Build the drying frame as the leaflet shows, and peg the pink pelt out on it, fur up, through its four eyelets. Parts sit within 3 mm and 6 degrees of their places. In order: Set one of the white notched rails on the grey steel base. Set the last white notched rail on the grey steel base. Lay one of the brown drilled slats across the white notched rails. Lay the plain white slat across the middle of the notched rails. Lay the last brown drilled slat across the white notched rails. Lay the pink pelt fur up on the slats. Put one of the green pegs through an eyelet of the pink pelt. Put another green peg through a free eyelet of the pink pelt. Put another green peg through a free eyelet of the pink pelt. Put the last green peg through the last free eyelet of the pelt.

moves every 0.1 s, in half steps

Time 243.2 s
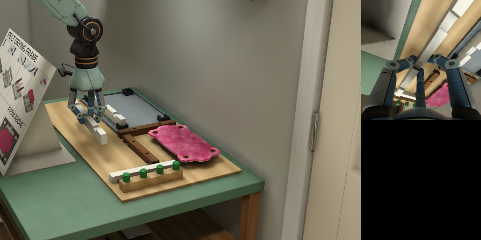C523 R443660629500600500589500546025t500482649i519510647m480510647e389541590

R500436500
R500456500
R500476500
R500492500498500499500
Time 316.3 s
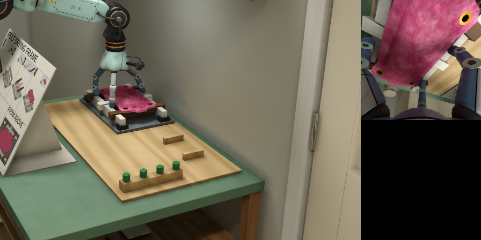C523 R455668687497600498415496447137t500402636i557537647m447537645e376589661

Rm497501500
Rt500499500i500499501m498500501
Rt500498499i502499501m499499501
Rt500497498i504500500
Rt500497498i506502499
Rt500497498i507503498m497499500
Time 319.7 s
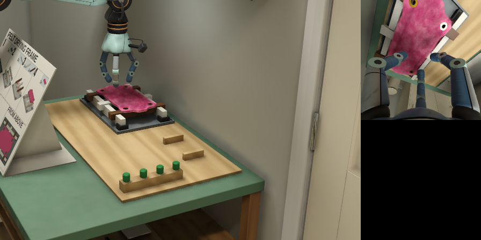C523 R458653683497600498415496447047t500462647i526515647m477514647e378582656

Ri499499500m501499500 B502476500
Rt500506498i489494497m509495497 B502473500
Rt500505500i498499500m500500499 B502470500
Rt500506498i493496497m506496497 B502467500
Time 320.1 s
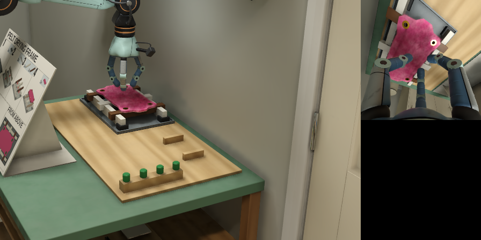C523 R464653673497600498415496447031t500472646i519511646m482511645e384582646

Rt500502501i503502501m496502501 B502465500
B502463500
B502463501
B502462501
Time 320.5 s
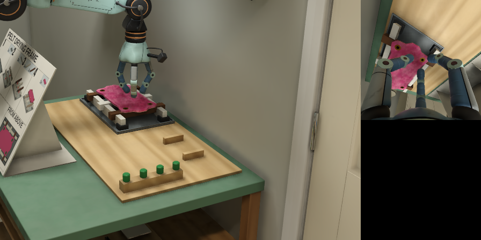C523 R473653660497600498415496447034t500474647i522513646m479512646e393582633

B502463500
R500500500 B502464500
B502464500
B502466500
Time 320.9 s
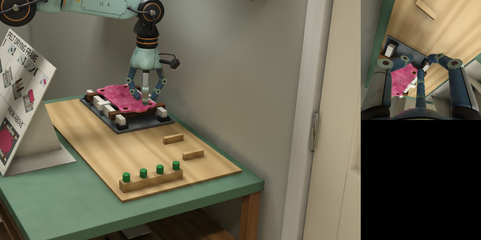C523 R482653647497600498415496447035t500474647i522513647m478512646e402583620

B502468500
B502471500
B501474500
B501477500
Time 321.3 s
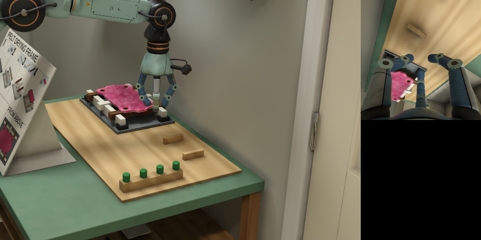C523 R490654636497600498415496447035t500474647i522513647m478512646e409583609

B501480500
B501484500
B501488500
B501493500
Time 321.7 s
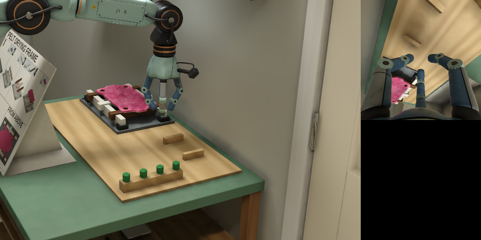C523 R494653629497600498415496447035t500474647i522513647m478512646e413583603

hold
hold
hold
hold
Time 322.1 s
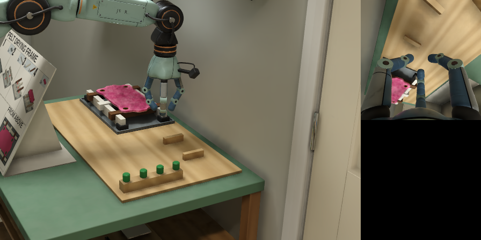C523 R494653629497600498415496447035t500474647i522513647m478512646e414583602

hold
hold
hold
R504500483500498500500
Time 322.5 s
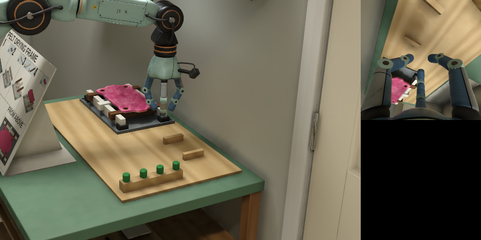C523 R494653629497600498415496447035t500474647i522513647m478512646e414583602

R508502460500496500500
R513504434501490498500
R517506413501486498500
R519504400501482498500
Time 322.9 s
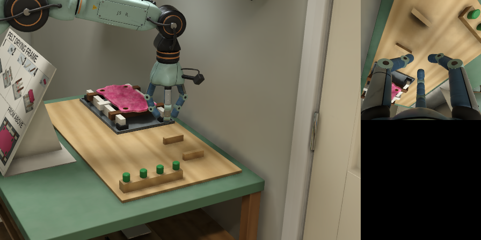C523 R497654616498600498419497441035t500474647i522513647m478512646e415579595

R519506395501480498500
R521506396501480498500
R521508396501480498500
R519512400501480498500
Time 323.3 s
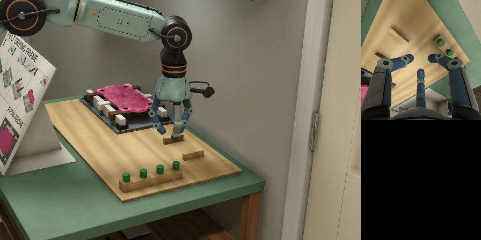C523 R502656593499600500429499430035t500474647i522513647m478512646e417579583

R517520410501484498500
R512528446500490500500
R506534477498494499500
R502522494498498499500
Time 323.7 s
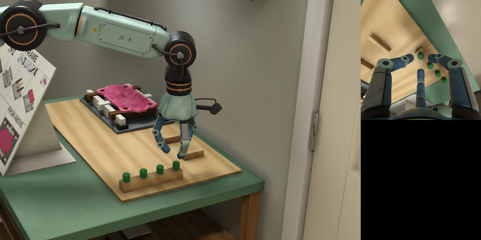C523 R505662580500600500436500423035t500474647i522513647m478512646e419584577

R500508500
hold
hold
hold
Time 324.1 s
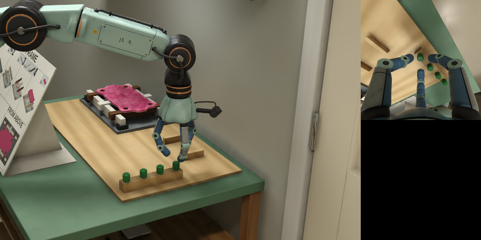C523 R505663580500600500436500423035t500474647i522513647m478512646e419585577

R498510503
R495520504
R496526502
R499528502
